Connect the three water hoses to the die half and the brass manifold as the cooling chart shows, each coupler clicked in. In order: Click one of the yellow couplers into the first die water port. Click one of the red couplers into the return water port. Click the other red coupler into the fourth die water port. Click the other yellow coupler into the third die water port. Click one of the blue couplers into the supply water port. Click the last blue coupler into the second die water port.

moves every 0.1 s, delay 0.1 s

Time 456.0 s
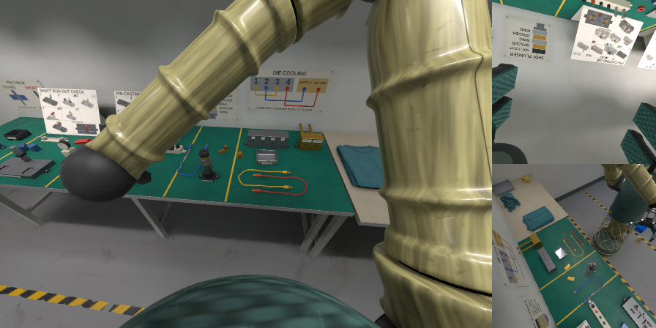C543 R433561347474529592404478480112e545485332

hold
B505500503
B518500512
B533501523
R498503505 B544501531
B550502534
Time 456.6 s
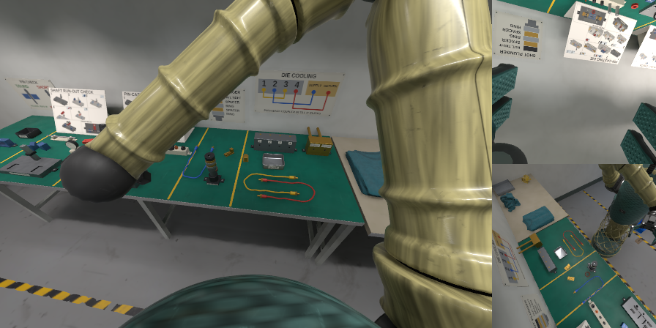C543 R433561347474529592404478480112e546485330

B549502534
B541501527
B527500516
R502498497
hold
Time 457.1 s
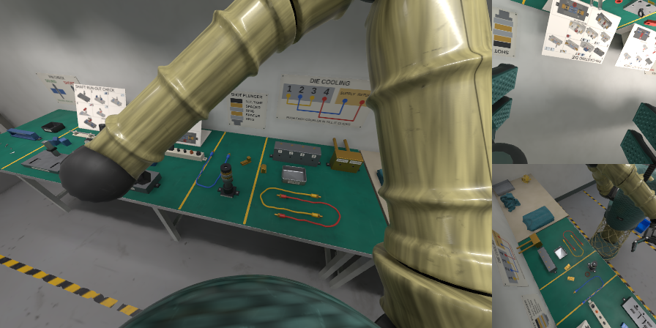C543 R433562347474530592404478480112e545485331

hold
hold
hold
hold
hold
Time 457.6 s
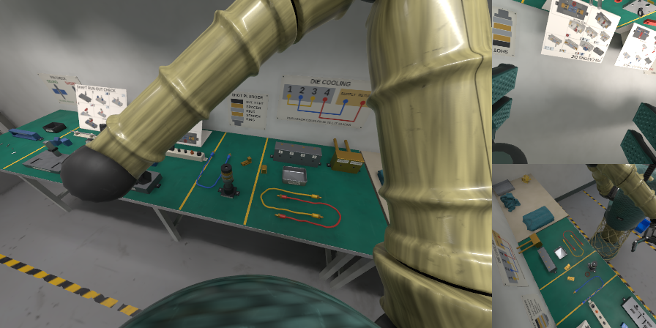C543 R433562347474529592404478480112e545485332

hold
hold
hold
R502500501500500499500
R505501505500500498500
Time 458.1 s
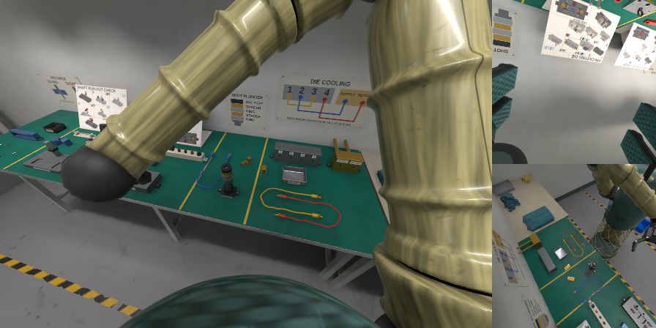C543 R433561347474529592404479480112e545485333

R509503510500501496500
R514505514500501493500
R518506517500501491500
R524507521500501489500
R529509525499501487500
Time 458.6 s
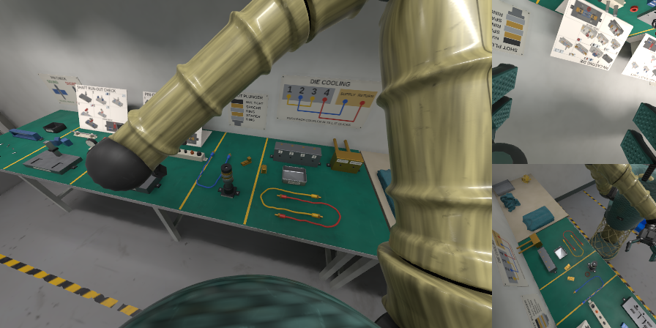C543 R440564355479532592402490481112e550485333

R534511528498501486500
R539513530497501484500
R544514531497501483500
R548516531496500482500
R552519530494500481500
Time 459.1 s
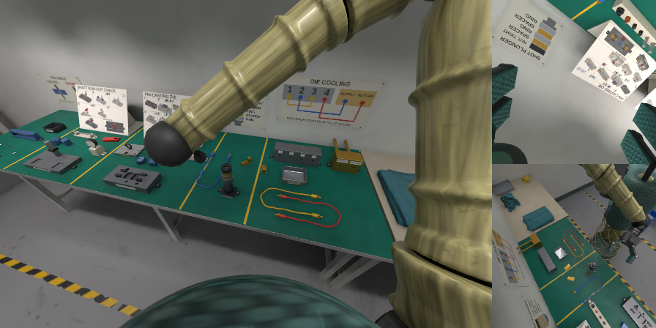C543 R464572373492541591404522482112e570485332

R557521529493500480500
R560523527492499480500
R563526524491498481500e545509495
R565529520489498481500e546511494
R566531516488497482500
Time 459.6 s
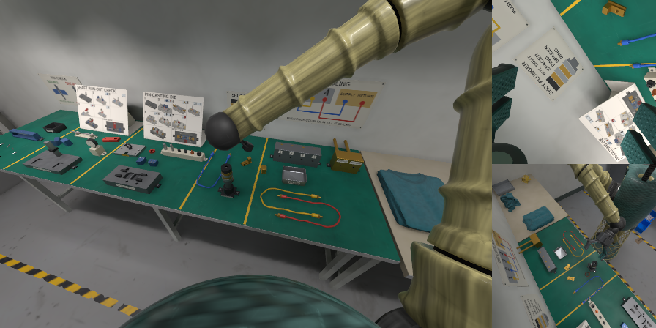C543 R493584386504553585417549474112e588487330

R566532512487496483500
R565534507486495484500
R563536502485494485500
R561537498485493487500e543517486
R557537493485493489500e543519486
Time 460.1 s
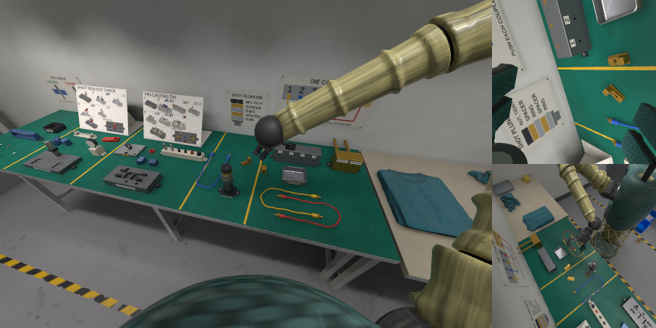C543 R531604391515571569440562450112e617496322

R554538489485492491500e540519485
R549537487486491492500e536518485
R543536484487491493500e533519485
R538535482487491495500e530518485
R534533481488492496500e528518486
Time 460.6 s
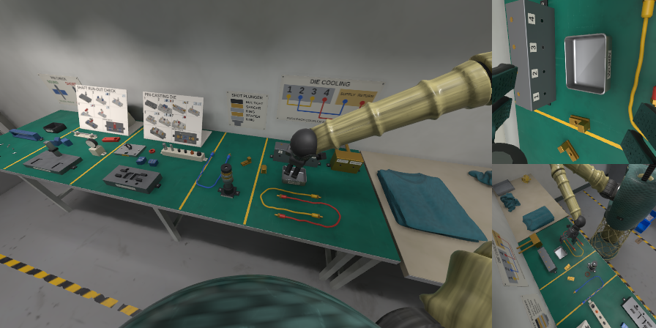C543 R555623384516583554458555428112e634504316

R530530480489492498500
R525529480490492499500
R521525481491492499500
R516522483492493499500e516514490
R512518485494494500500
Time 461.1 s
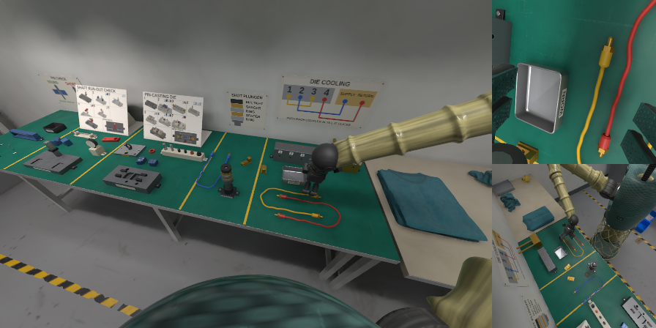C543 R569639374511591540472542413112e648514308

R510515487495496500500
R508511490496497500500
R504508493497498500500
R502504496
R501502498500499500500
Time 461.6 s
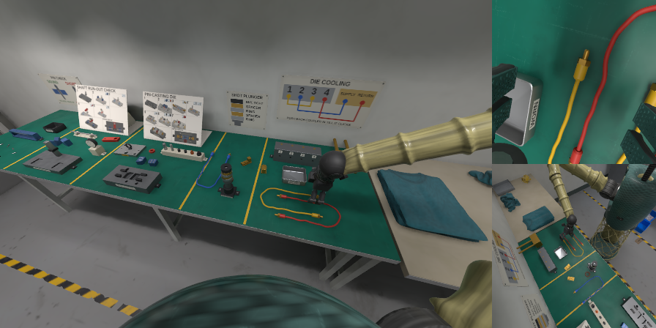C543 R574645369508594534478535409112e653518304

hold
hold
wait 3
R499499500
hold
hold
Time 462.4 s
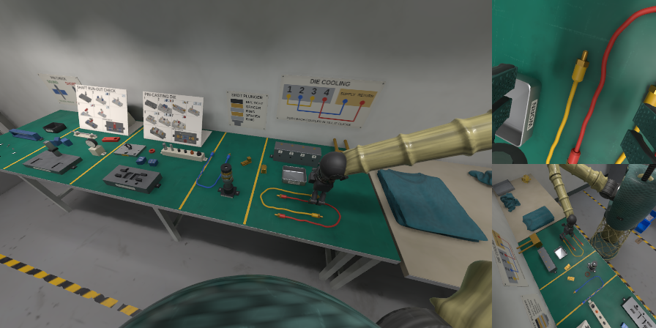C543 R574646369508594534479535409112e653519304

hold
R500505502500500500460
R501512504500500500460
R502522507500500500460
R503529509500500500460
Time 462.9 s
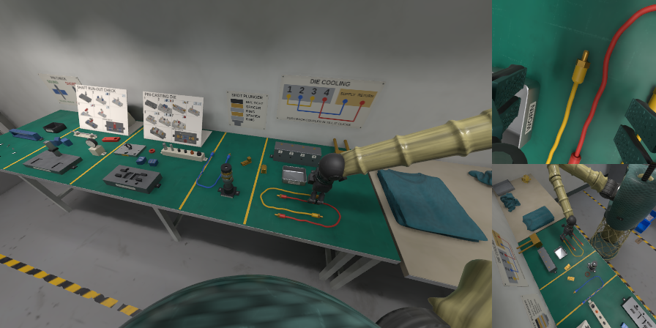C543 R574649370508594534479535409088e653520306

R502528508500500500460e497518518
R502522507500500500460e499516513
R501515505500500500460
R501511506501500500476
R501509504501500500471
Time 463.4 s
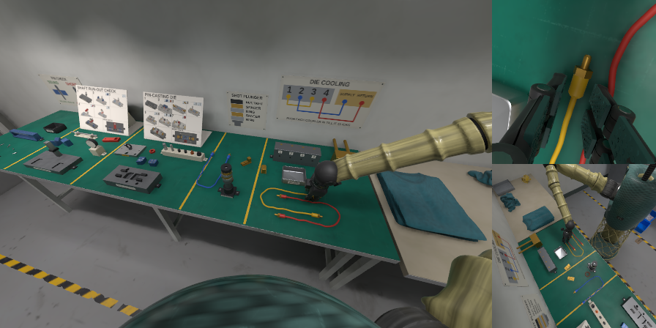C543 R575661374508594533479534409028e651527314

hold
hold
hold
hold
hold
R499495500
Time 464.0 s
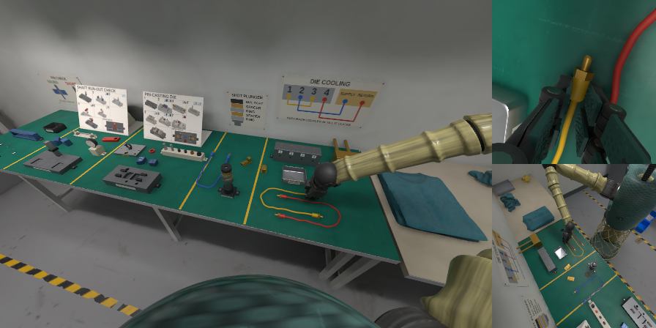C543 R576662374509594534479535409016e651528314

R498488501
R495478507499495499500
R492469515499489498500
R485464528499484496500e480468502
R480463538501480495500
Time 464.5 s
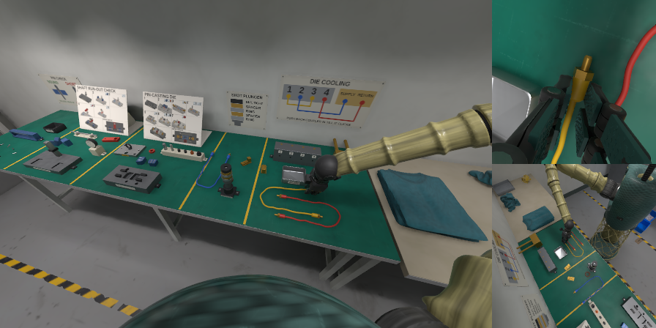C543 R574653378507594534486535407016e649521312

R477466545502477494500
R476468548503474493500
R476470549504473492500
R476472549503474491500e471486516
R475473550502473491500
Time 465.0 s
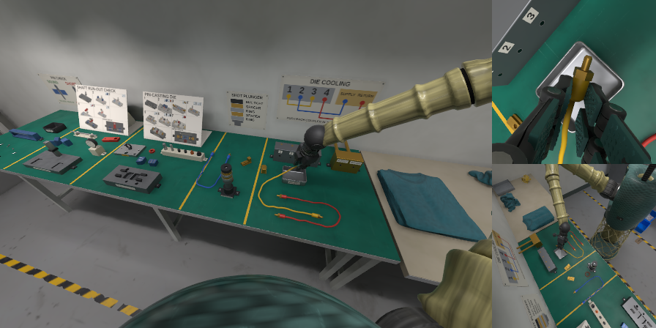C543 R562636401502592540531537413016e632506319

R473475550502473491500
R471479548500473490500
R469487543498473490500
R475511516493474491500
R486534486487475491500
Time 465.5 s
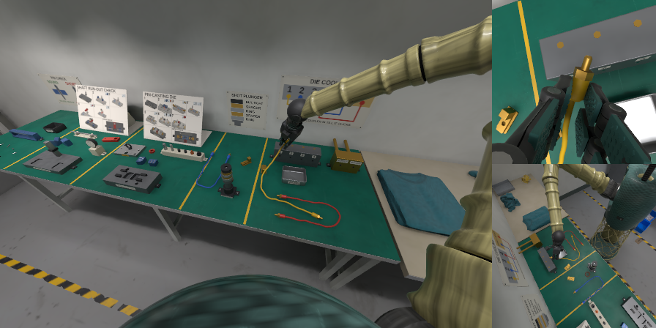C543 R547624427499592540575527440016e616505331

R496546471482477493500
R501547472479479495500
R503542485480483497500
R504535497482487498500
R504523504489493499500
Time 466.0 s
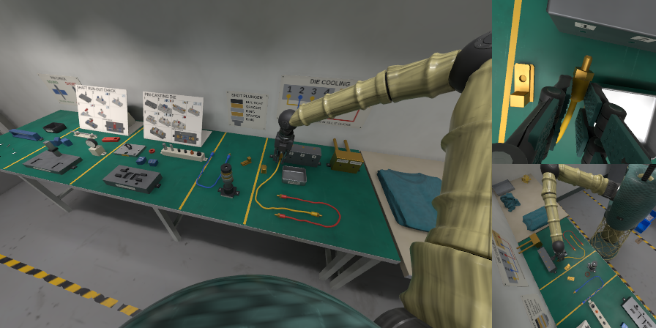C543 R544645418499600509596503472016e616522342

R503513506
R501504504
hold
hold
R499500502
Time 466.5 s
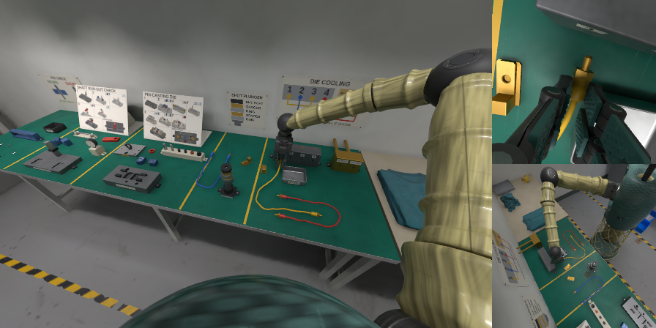C543 R545652420500600500597500477016e614529347

R498500505
R497499507
R497499509
R498499510
R499499509
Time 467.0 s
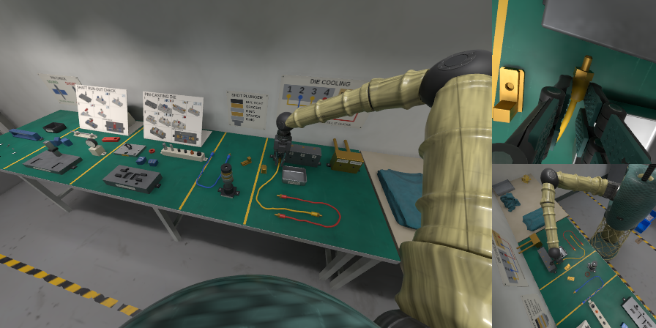C543 R544652423500600500597500477016e613530348

R500500509
R501500509
R501500507
R501500506
R501500504
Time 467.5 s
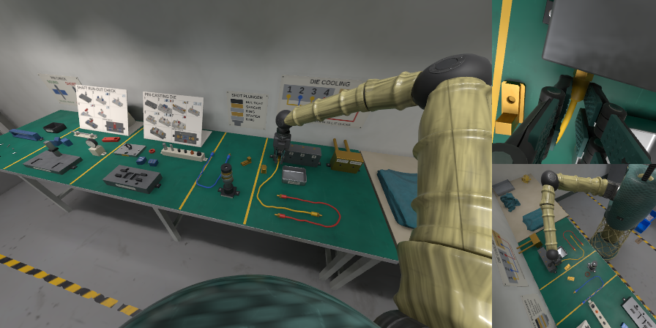C543 R544652427500600500597500477015e611532350

hold
hold
R501500507
R502500511
R502500510
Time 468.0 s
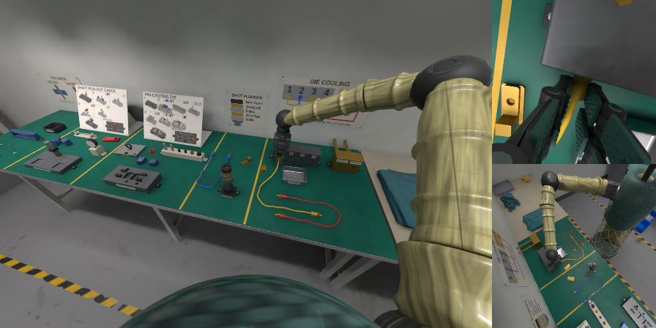C543 R545652429500600499597500477016e611533351

hold
R500500501
R499500497
hold
hold
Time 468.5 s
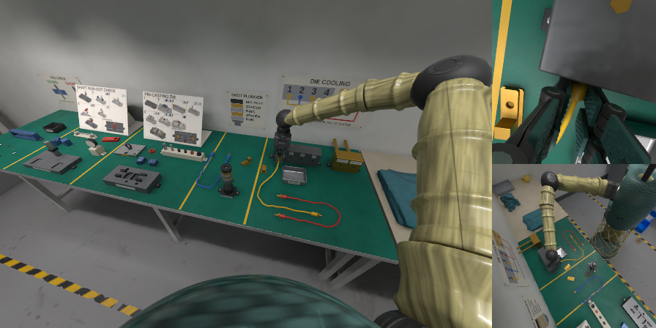C543 R545652428500600500597500477015e611533350

R499499497500500500524
hold
hold
hold
hold
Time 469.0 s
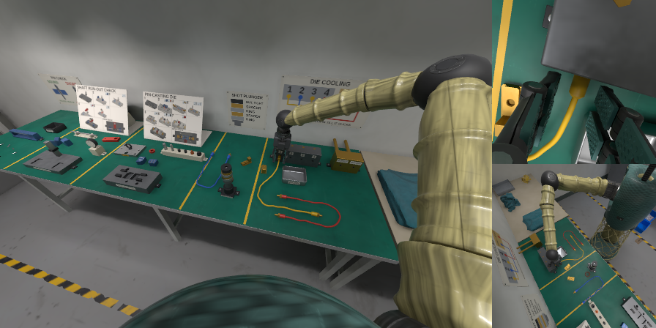C543 R545652428500600500597500477040e611532350

R499500500
hold
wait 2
R500494499
R500488498e500490496
R500480493504497500500
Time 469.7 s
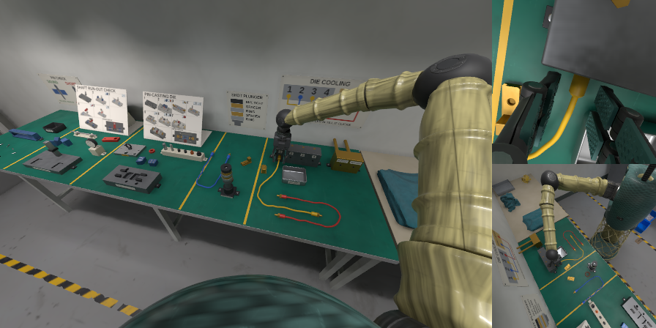C543 R544651428500600500597500477040e611532349

R500477486509493500500
R501478479516487499500
R501482474521482497500
R500487468520477495500
R499491463517473494500
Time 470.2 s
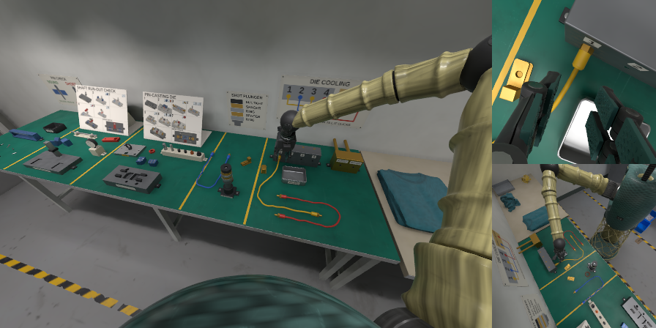C543 R545641418500596526600500500040e618518339

R500495459512471492500
R501498458507470489500
R500500458502470487500
R500502459499470486500
R500503458498470486500
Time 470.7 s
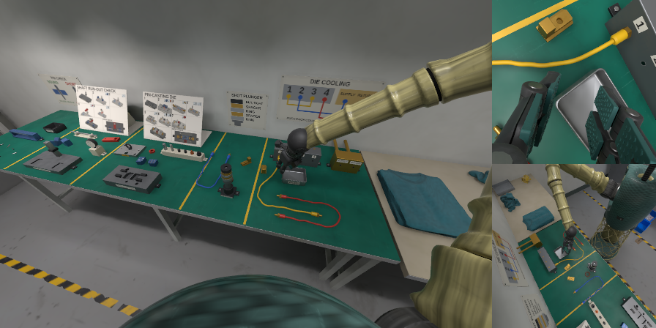C543 R545639396497591541584480551040e624508327

R501504458497470486500e493483491
R502506457495471485500e488482493
R502507458495473485500
R501509463496477486500
R501511470497481488500
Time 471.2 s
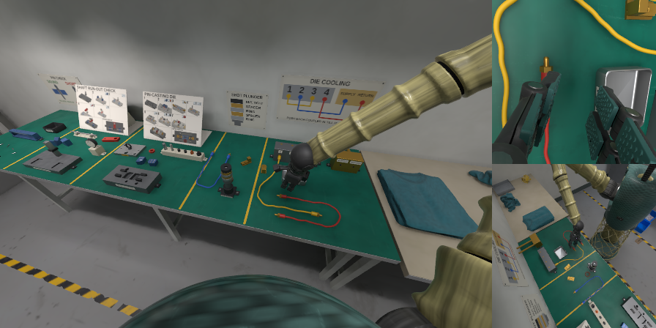C543 R546642373501593536538467586040e619498322

R501512482498487491500
R501510493499492494500e488502511
R501506499
R500502500
hold
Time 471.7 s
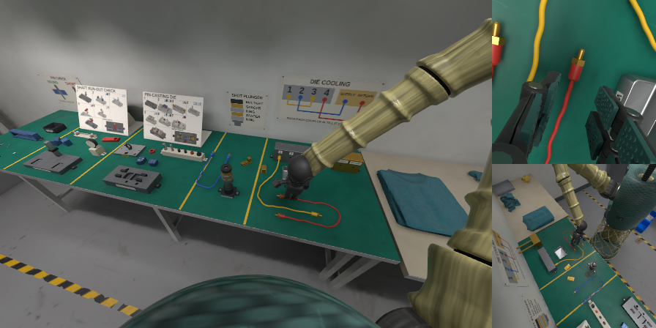C543 R547647366506594534518465592040e612496326

hold
R500505502500500500488
R500511504
R500521506
R500527508500499500500e499524520
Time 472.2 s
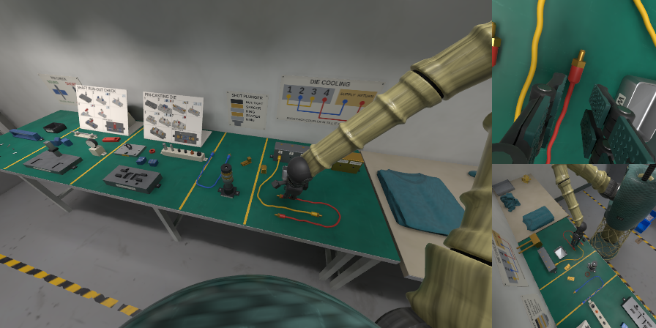C543 R547650367506594534518465592028e611498328

R501526508e500524518
R501521507e501520514
R500514505e501514510
R500508503e501509506
Re501504502
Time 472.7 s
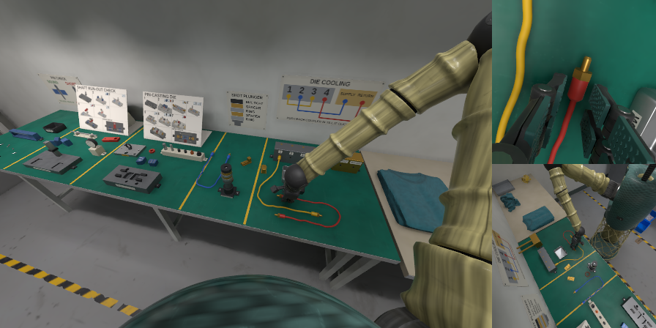C543 R547662371506594534517465592028e611508337

R500502500
R500502500500500499472
hold
R500502501
hold
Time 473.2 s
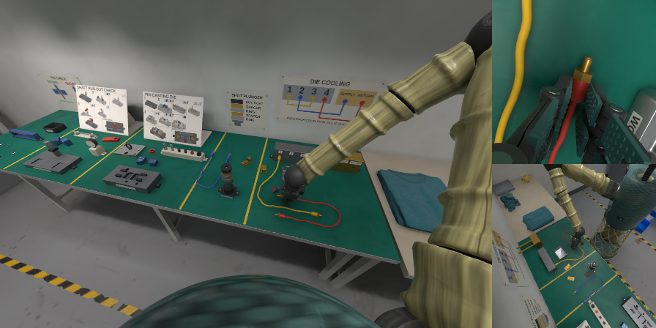C543 R547662371507594534517465592016e610509337

hold
hold
R500495500
R501488500e503490491
R505476498500500502500
R512464497501500503500
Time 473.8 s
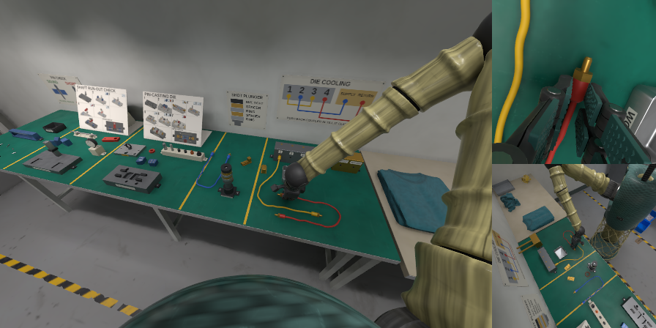C543 R548658371506594534517465592015e611507335

R521456495502500502500e523466454
R526454493502500501500e525465447
R531454493e520463442
R534454492e513462439
R527464493
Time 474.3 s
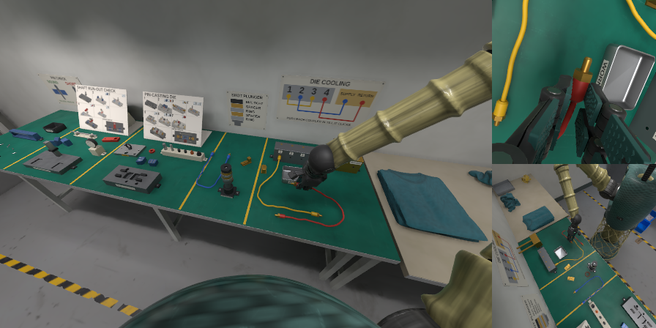C543 R561635368502593537518463591016e623490310

R516479495500500498500
R510489498e485481486
R508491499e466472491
R508490498e451466492
R507489498500501498500e443466492
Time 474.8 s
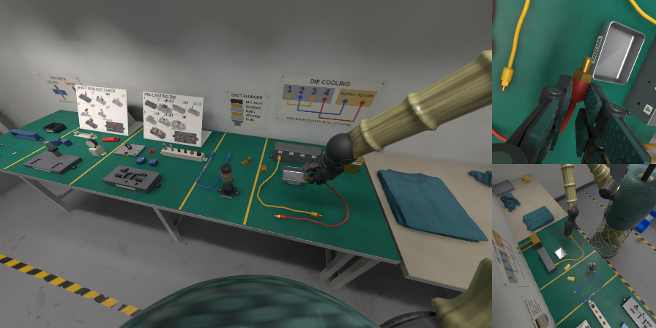C543 R569625366503593537517462591015e619476294

R508490498e437468493
R509490498e431470494
R509490498e425474497
R508489497e419480499
R507490498499501498500e415487502
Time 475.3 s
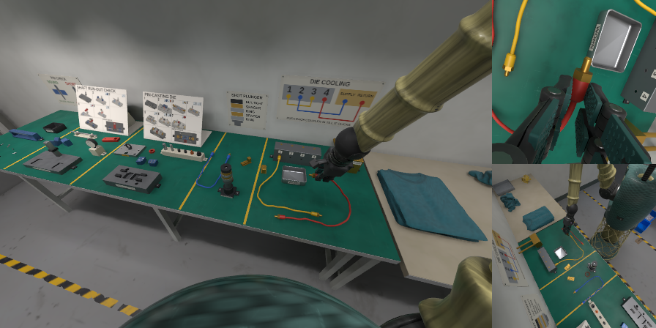C543 R574620365505593538517462591015e585460291

R507490498e412494504
R508490499500502499500e426500503
R508490498e450502500
R508491498500502500500e469501498
R509492498500502500500e480500496
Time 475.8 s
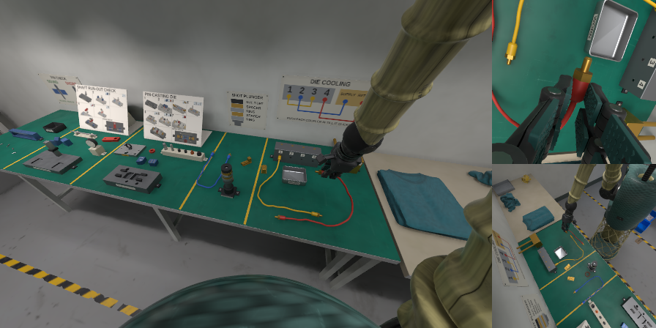C543 R578614364507593537519462591015e547457291

R508491498e484500495
R507490498500501499500e487499495
R508490498500502499500e489499495
R508491498500502500500
R512487497500504500500e487499492
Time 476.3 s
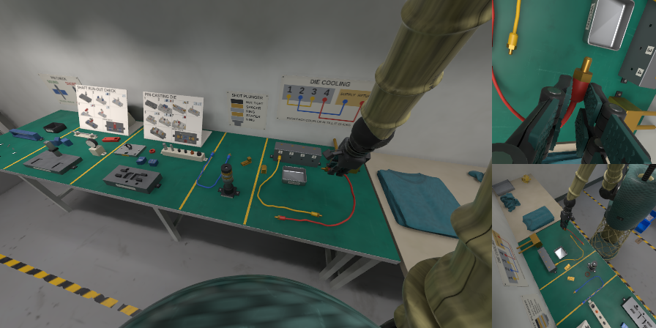C543 R583610363508593537522462590015e540456288

R524472494500508501500e469501488
R536458491501513501500e453505489
R540451490501516502500e461504488
R541452491501517502500e479500485
R543453491501518502500e492497484
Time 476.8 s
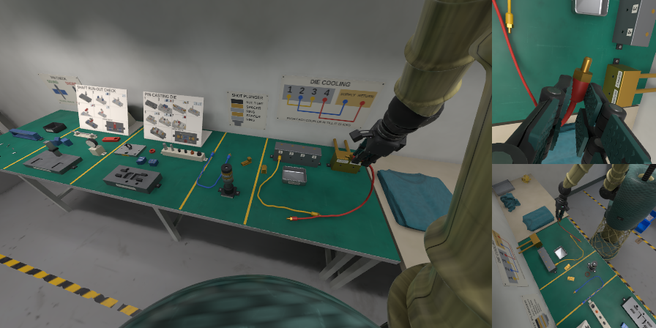C543 R599591360512593536541462583015e526457282

R544454490501518502500e498497487
R545455492502518502500e499499497
R547465497502519502500e497506516
R550486507502520502500e507510536
R547511518503519503500e522512546
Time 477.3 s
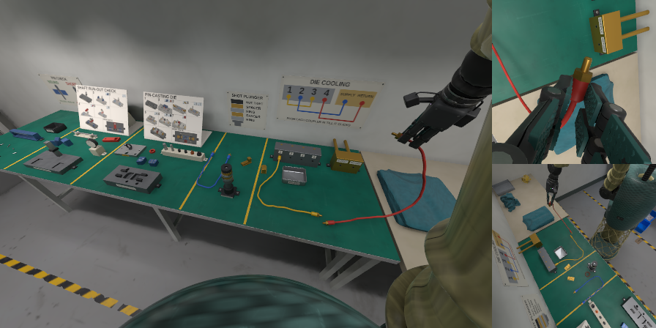C543 R623569356519592533568463563015e525456279

R533535525505519504500e531513547
R518551526506519505500e533514543
R507557525506519505500e534515540
R502559525506518506500e536515537
R502560526506518507500e540517535
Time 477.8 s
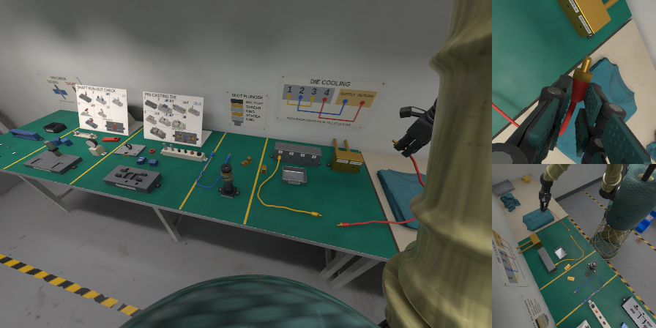C543 R636591369522592533589467532015e539463302

R502560526505517507500e541520535
R502559525503517508500e535527540
R501559525500517509500e528534545
R501559527496516511500e526541547
R502557528492516512500e523546548
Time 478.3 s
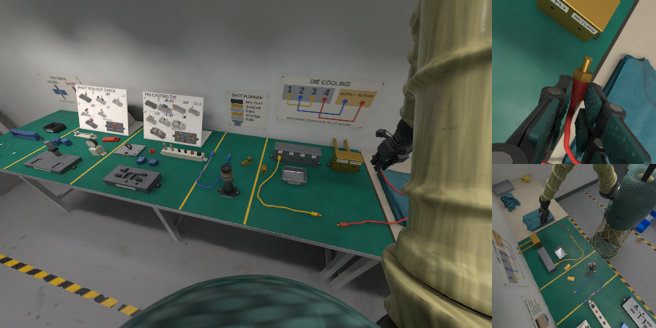C543 R637626384516595528599483498015e559481329

R503554528488515513500e516553549
R503548525485513512500e511556546
R503539522485511509500e504555540
R503527518489508506500e500545530
R502517513495504503500e501530518
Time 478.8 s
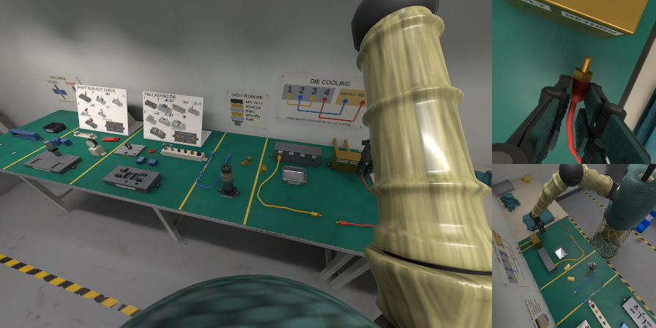C543 R639648396502600503598498479015e562504348

R501509509499501501500
R500503504
hold
R499500500
hold
R499499500
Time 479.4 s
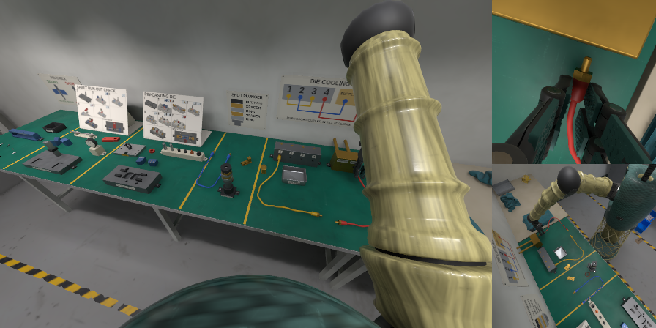C543 R639652400501600500597499477015e563513354

R497500502
R496500503
R496500506500501500500
R497500508
R499500508
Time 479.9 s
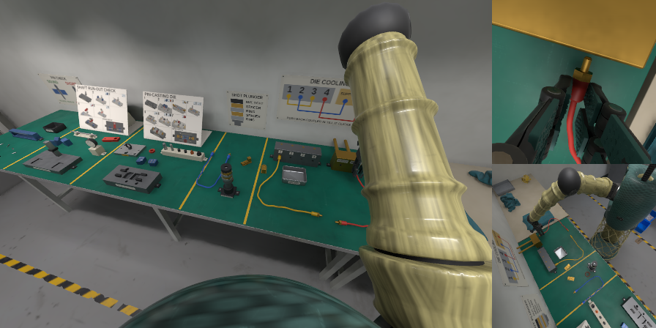C543 R638652402501600500597499477015e562513354

R501500508
R502499507
R501498506
R501499504501500500500
hold
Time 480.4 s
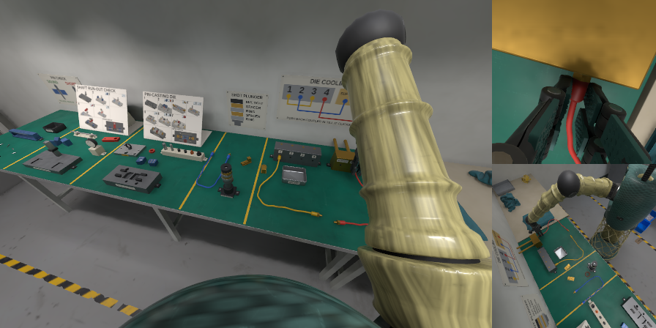C543 R638653405500600499597500476015e562516356

hold
R501499507
R502498511
R503499511
R502499507
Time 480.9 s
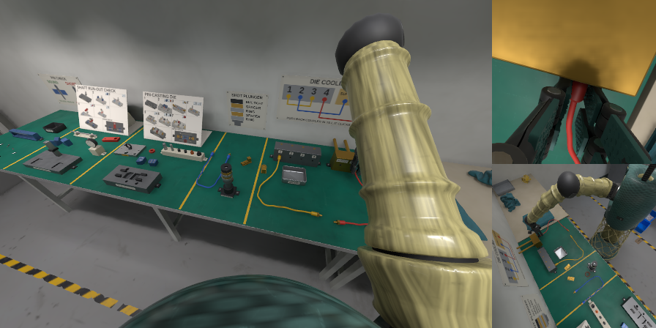C543 R639653407499600498597500477015e563517357

R500499502
R499499498e497495498
R499499497
hold
hold
